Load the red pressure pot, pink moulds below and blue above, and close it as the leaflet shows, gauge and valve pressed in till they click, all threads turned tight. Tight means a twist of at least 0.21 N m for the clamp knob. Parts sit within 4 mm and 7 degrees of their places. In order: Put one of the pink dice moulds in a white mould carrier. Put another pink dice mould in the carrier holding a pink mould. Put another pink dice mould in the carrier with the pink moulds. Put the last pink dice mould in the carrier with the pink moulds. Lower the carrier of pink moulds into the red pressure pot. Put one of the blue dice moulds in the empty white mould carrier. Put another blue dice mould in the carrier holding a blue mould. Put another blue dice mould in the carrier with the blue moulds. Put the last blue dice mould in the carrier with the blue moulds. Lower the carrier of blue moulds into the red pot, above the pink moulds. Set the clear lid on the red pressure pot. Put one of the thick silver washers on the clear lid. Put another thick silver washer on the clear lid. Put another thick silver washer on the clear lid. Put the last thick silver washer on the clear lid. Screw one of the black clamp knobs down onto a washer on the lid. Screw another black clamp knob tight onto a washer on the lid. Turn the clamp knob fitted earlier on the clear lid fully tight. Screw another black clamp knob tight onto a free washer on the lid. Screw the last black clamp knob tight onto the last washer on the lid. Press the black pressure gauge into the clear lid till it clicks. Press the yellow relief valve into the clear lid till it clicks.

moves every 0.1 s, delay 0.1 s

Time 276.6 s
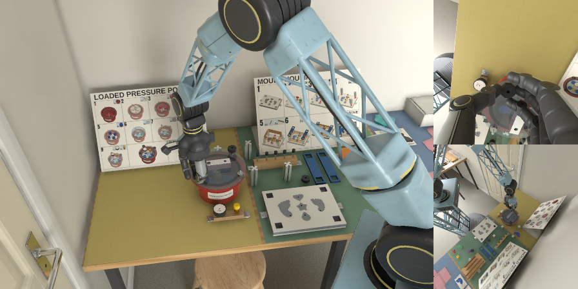C539 R472709467500600500464500593023t500481675i530509674m500528678r470510674e514553404

R500500503i500499500
R500500503500502500500t500522490i500499500m500482495r500499500
R500500502500511500500t500524489i500498499m500481494r500498499
R499500502500521499500t500525488i500497499m500480494r500497499
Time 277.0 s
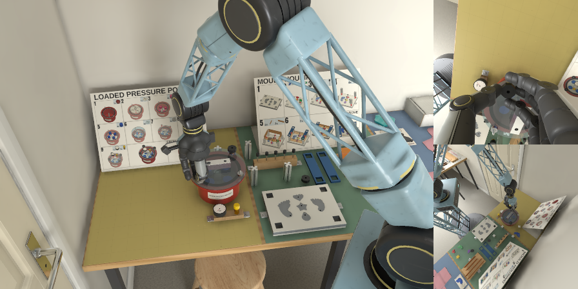C539 R472709467500600500470500595023t500481675i530506673m500528678r470508674e514553403

R499500502500527499500m500479494
R499500502500528500500t500524489
R499500502500528500500
R499500502500528500500
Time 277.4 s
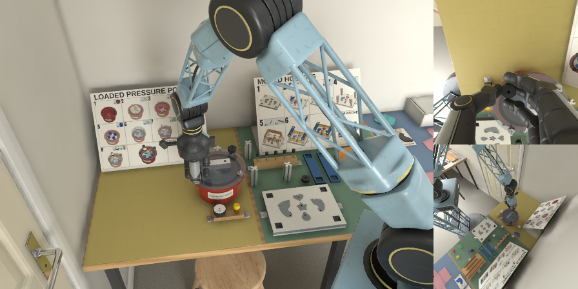C539 R471709467500600500503500600023t500482675i530504673m500529678r470505673e511554400

R499500502500528500500
R499500502500528500500
R499500502500529500500
R499500502500529500500t500522489m500477493
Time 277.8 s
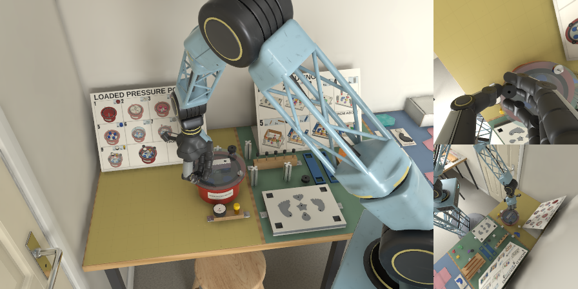C539 R471709467500600500547500588023t500483675i530504673m500529679r470505673e505557395

R499499502500528500500
R500499503499528500500
R500500503499528500500t500523489i500499500m500475492r500499500
R500500503500528500500
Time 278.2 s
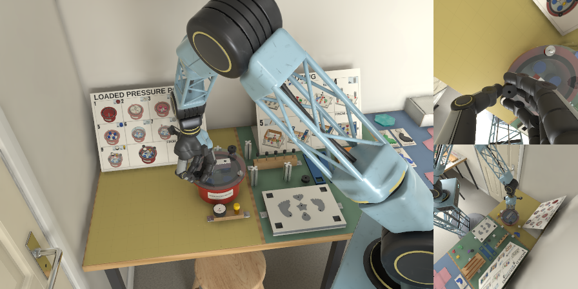C539 R470709467500600500574500567023t500483675i530504673m500529679r470505673e502558392

R500499502500529500500
R500499502500527500500
R501499502500517500500
R501499501500507501500
